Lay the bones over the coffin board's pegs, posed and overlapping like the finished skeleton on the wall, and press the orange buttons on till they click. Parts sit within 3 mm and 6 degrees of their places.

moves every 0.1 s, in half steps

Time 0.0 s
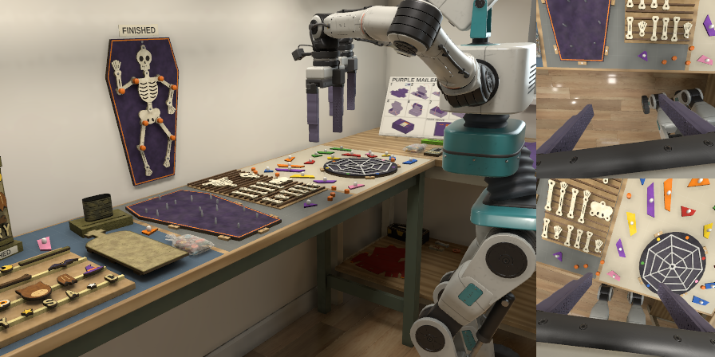C516 R558557664500600500552500585128e619505705 L535559575500600500552500586128e571493509

hold
B500500502
B501500508
B501500516
B502500524
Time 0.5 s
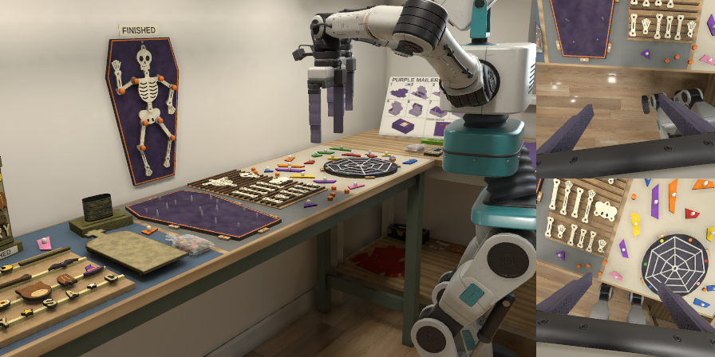C516 R556557662500600500550500587128e616505704 L536559572500600500550500587128e573493507

R499500498 B503500532
L501500497 B504500539
B504500546
B504500553
B505500559
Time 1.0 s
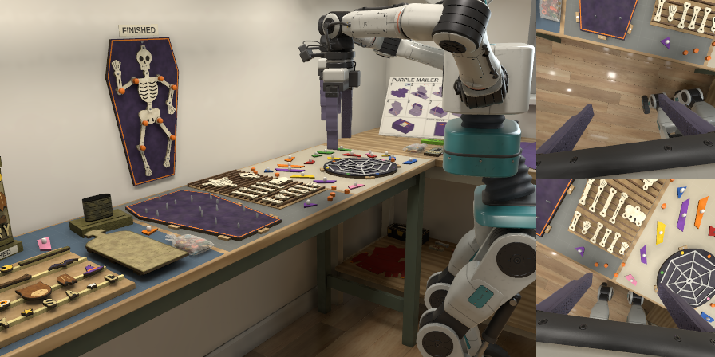C516 R547557646500600500536500593128e599505697 L541559553500600500535500594128e589494495

B506501564
R499500498 B506501568
B506500573
B506500576
B507501579
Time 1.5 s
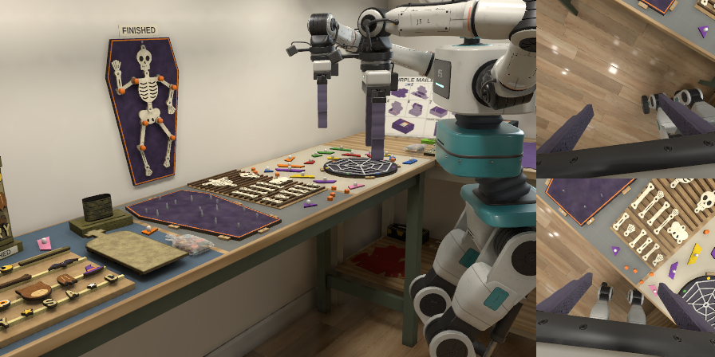C516 R537557612500600500507500600128e574505679 L558558522500600500506500600128e617494481

B507501581
L501500497 B507500582
B507500582
B507501581
B507501580
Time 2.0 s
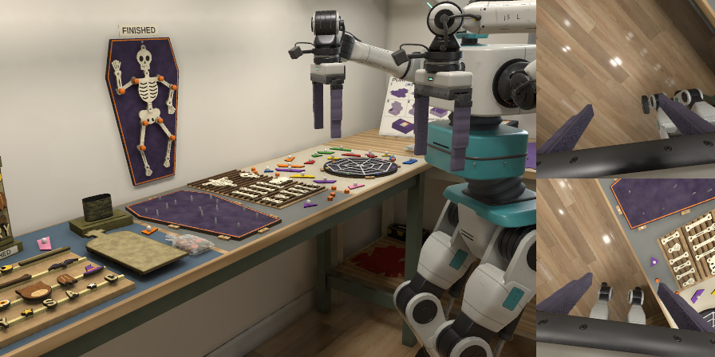C516 R537557575500600500475500597128e552505650 L585558496500600500475500597128e654494476

B507500579
B507500576
B506500572
B506501567
B505501562
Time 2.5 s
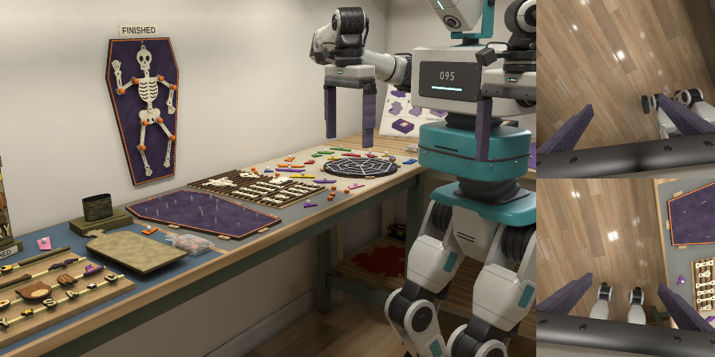C516 R547557544500600500450500586128e541505620 L615558482500600500450500586128e688494481

L498500501 B505500557
B504500551
B504500545
B503500538
R498500501 B503500530
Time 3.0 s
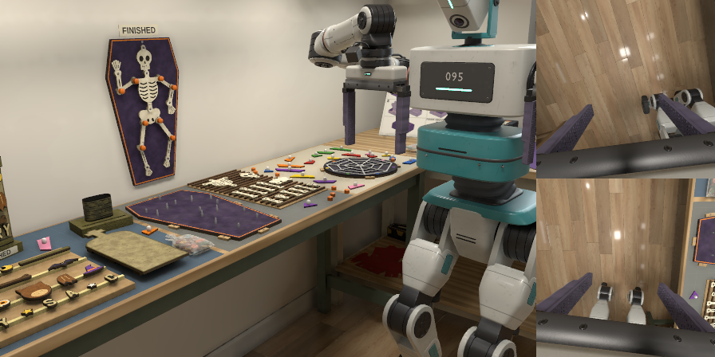C516 R557557526500600500435500576128e538505598 L635559477500600500435500576128e708494489

L498500501 B502500522
B501500514
R499500503 B501500507
B505500506
B514500512
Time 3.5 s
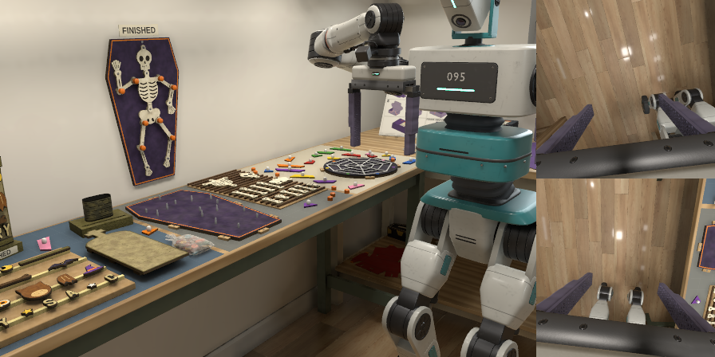C516 R559557522500600500432500573128e537505592 L640558476500600500432500573128e713494492

B525501523
R499502494 B536501534
B546502544
B554502551
B559503556
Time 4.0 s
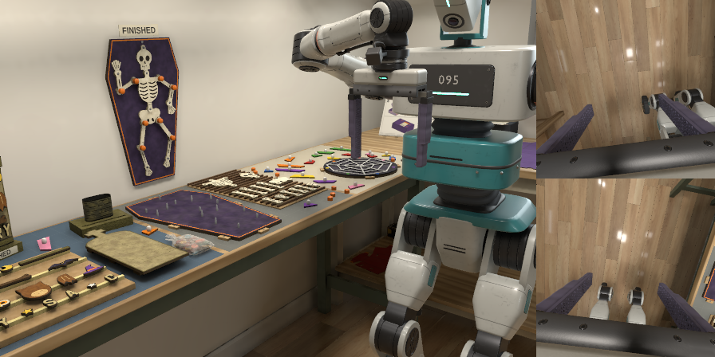C516 R557557492500600500422500562128e526505562 L643558459500600500421500562128e713494487

L502502499 B563504560
R502500499 B565504563
B565504563
B563503560
B558503556
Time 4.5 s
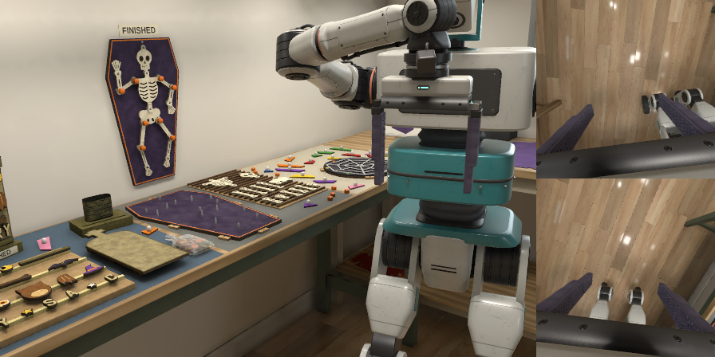C516 R562557448500600500409500542128e516505509 L654559436500600500409500542128e716494480

B552503550
B545502542
L500498500 B535501534
B525501524
R500498504 L499498503 B513500513
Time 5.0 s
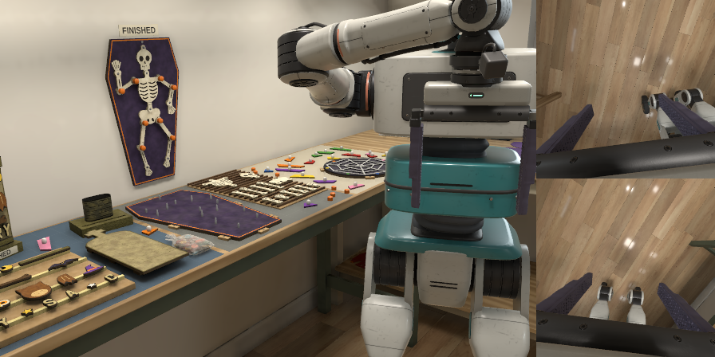C516 R570557424500600500404500530128e516505474 L662559424500600500404500529128e718494475

R499498503 B504500503
B501500494
B503500486
R499502498 B506500479
R497502499 L496500497 B508500473
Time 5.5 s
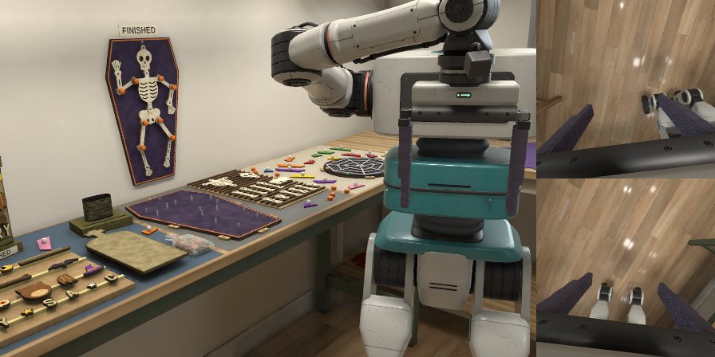C516 R566557424500600500406500533128e513505475 L658559421500600500405500533128e715493470

L497500499 B510499466
B512499459
B513499453
B515500447
R498500501 B516500442
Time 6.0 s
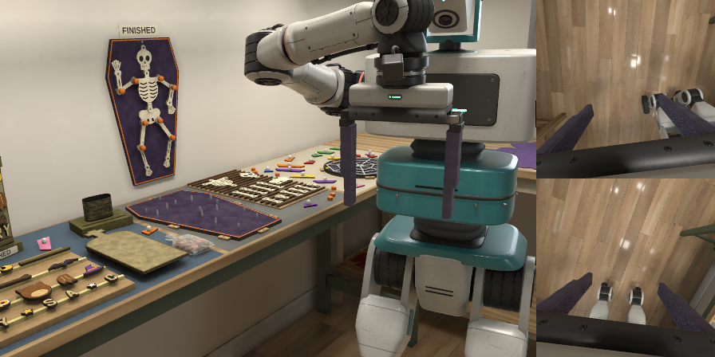C516 R542557426500600500413500550128e501505484 L632558405500600500413500550128e700493446

L497500499 B518499437
B519498432
B520498428
B520499425
B521499422
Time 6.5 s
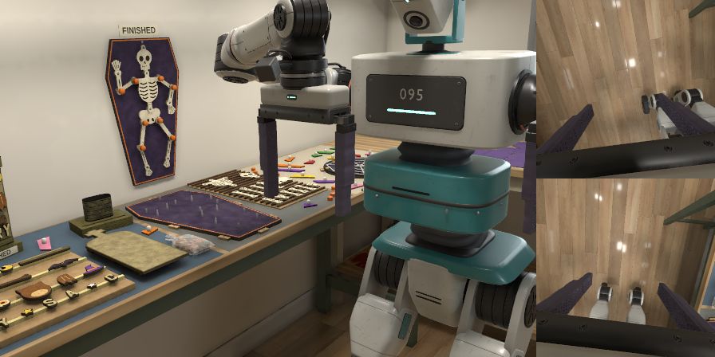C516 R510557436500600500430500571128e486505503 L591559392500600500430500571128e668493414

L500500500 B522498420
B523498418
B523498417
B523498417
B523498418
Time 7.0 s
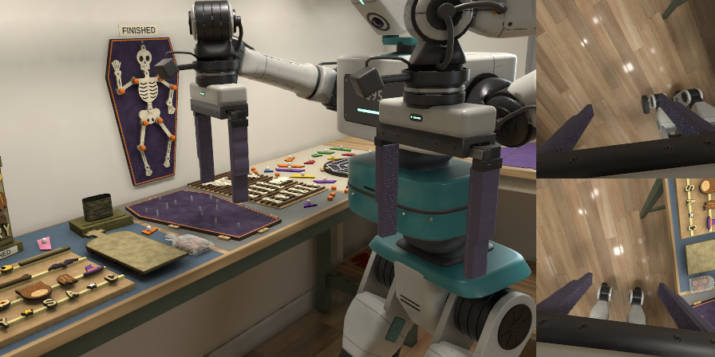C516 R477557459500600500455500590128e476505530 L541559392500600500455500589128e621493389

B522499418
B522499420
B521499422
B521498425
B520498428
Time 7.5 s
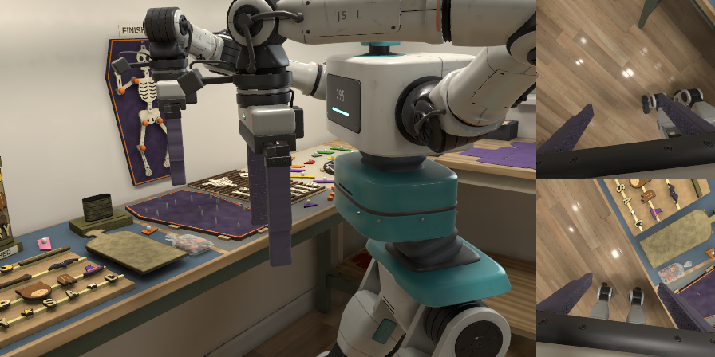C516 R455557488500600500484500599128e475505557 L496559406500600500484500599128e570493379

B519499432
B517499437
B516499442
B514499448
B513500453
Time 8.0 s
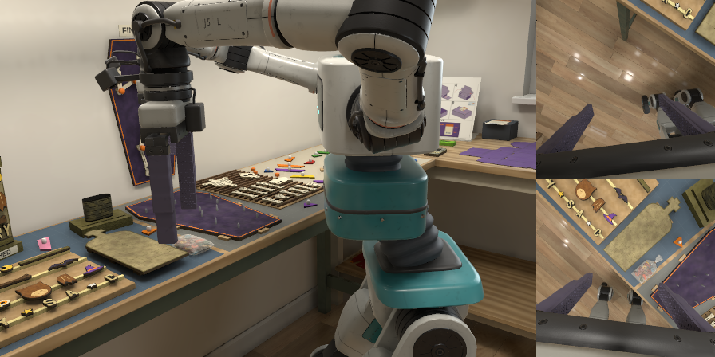C516 R444557514500600500506500600128e479505578 L465559425500600500506500600128e531493382

L502500499 B511500459
B509500466
B508500473
R501500497 B506500480
L501500497 B504500487
